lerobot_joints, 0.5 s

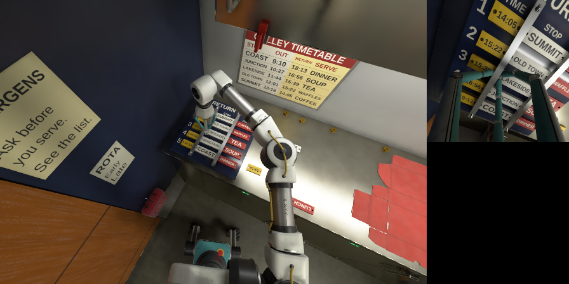R joints 112 2 -91 48 -82 97 -23, 682 92 34, 0 0 -100, -35 -94 0, 18, tips 0 -19 199, 11 9 198, -11 9 198. Torso joints 201. Base. Camera 217 4 819, 45 5 -89, 10 -99 0
{"j1.pos": 112.3, "j2.pos": 2.3, "j3.pos": -90.6, "j4.pos": 48.1, "j5.pos": -81.8, "j6.pos": 97.0, "j7.pos": -23.2, "grip.pos": 11, "thumb_x.pos": 0.0, "thumb_y.pos": -19.0, "thumb_z.pos": 199.2, "index_x.pos": 10.8, "index_y.pos": 8.7, "index_z.pos": 198.0, "middle_x.pos": -10.7, "middle_y.pos": 8.8, "middle_z.pos": 198.2, "t1.pos": 200.9, "forward.pos": 0.0, "left.pos": 0.0, "turn_left.pos": 0.0}

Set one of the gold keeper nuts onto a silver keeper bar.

{"j1.pos": 116.1, "j2.pos": 12.6, "j3.pos": -89.4, "j4.pos": 58.3, "j5.pos": -80.6, "j6.pos": 100.4, "j7.pos": -10.0, "grip.pos": 20, "thumb_x.pos": 0.0, "thumb_y.pos": -24.6, "thumb_z.pos": 199.2, "index_x.pos": 20.4, "index_y.pos": 12.7, "index_z.pos": 199.0, "middle_x.pos": -20.3, "middle_y.pos": 12.5, "middle_z.pos": 199.2, "t1.pos": 200.9, "forward.pos": 0.0, "left.pos": -0.1, "turn_left.pos": 0.0}
